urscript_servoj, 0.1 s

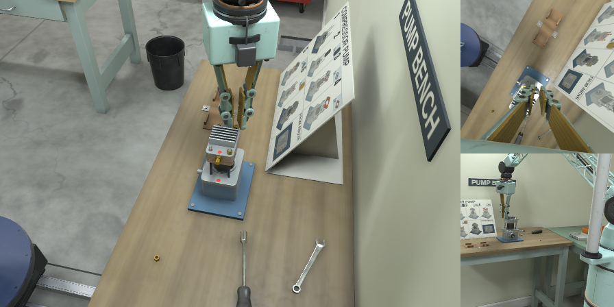R joints -14 50 78 0 52 80, 928 215 187, 0 0 -100, 91 41 0, 14. Torso joints 164. Base. Camera 1027 -374 725, -12 67 -74, 98 20 2
servoj([-0.2364, 0.8653, 1.3694, -0.0033, 0.9036, 1.3877])
rq_move(235)
set_torso([0.164])
set_base([0.000, 0.000, 0.0000])

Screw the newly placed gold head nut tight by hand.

servoj([-0.2371, 0.8686, 1.3616, -0.0040, 0.9087, 1.5981])
rq_move(243)
